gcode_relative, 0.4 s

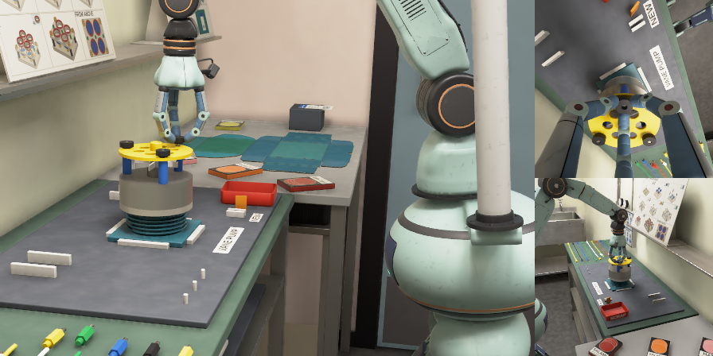R 480 92 194, 1 0 -100, -52 86 -1, 20, tips 0 -17 146, 16 9 146, -16 9 146. Base. Camera 67 1431 465, 17 -95 -24, -98 -18 3

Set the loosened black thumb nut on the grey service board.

G91 G1 X0.1 Y0.0 Z0.9 A-0.1 B0.1 C49.0 S5.0
